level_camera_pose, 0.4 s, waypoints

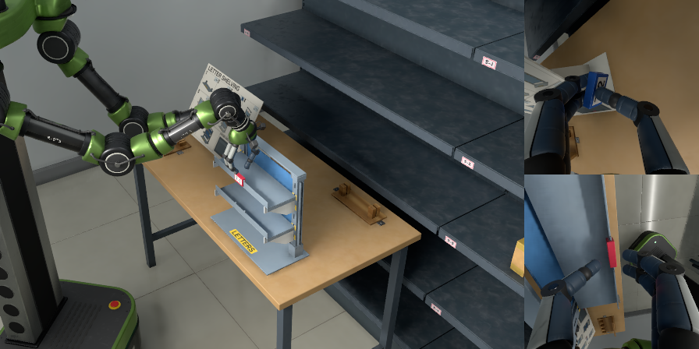R -70 1106 1646, -8 99 -6, -84 -10 -54, 29, tips 0 -23 145, 12 23 146, -12 22 147. L -38 1271 2038, 28 76 59, 19 56 -81, 3, tips 0 -12 134, 12 -32 149, -12 -32 149. Base. Camera 1421, 0 57 82, 100 0 0
R482776661492599494416490446029t500500500i500500500m500500500 L491818759528576559519556419003t500500500i500500500m500500500 B500500500

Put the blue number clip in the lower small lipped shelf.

R476768628523593470423498436029 L464817733549574546496555417000t500490493i500514498m500514497
